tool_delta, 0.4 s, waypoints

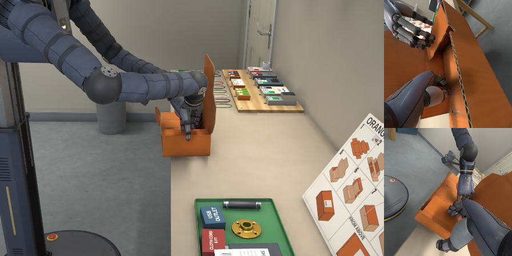R -5 577 1305, 1 100 -5, -14 5 99, 72, tips 15 3 124, 21 90 126, 4 91 125, -12 91 121, -28 92 108. L 18 647 1503, 43 87 24, -49 0 87, 0, tips 17 -58 121, 19 -72 124, 1 -58 130, -12 -54 121, -24 -56 109. Base. Camera 1505, 1 40 92, 100 -3 0

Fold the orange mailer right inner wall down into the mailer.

R498498512500500500483t500512500i500490500m500488500r500488500l500488501 L511504516496504501500t505467476i502509499m505524488r501503499l496497501 B500500500
